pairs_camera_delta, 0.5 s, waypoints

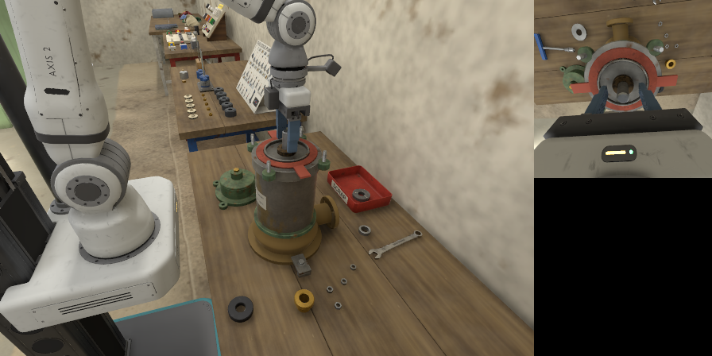R 42 -83 616, 1 82 58, 30 55 -78, 56. Base. Camera 582, -2 -82 -58

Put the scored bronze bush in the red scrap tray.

position x=+0 y=+13 z=+9 rotation rx=+0.0 ry=+0.1 rz=-0.1 grip=-40
